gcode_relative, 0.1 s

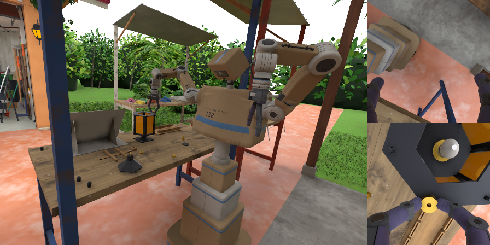R 92 -629 237, 0 0 -100, 40 -92 0, 17, tips 0 -17 145, 0 17 146. L 315 283 359, 0 0 -100, 82 57 0, 126, tips 0 75 146, 0 -74 147. Base. Camera 978 525 515, -72 -65 -24, -69 72 9

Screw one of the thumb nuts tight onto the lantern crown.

T1 G91 G1 X0.0 Y0.0 Z0.0 A0.0 B0.0 C5.5 S2.2
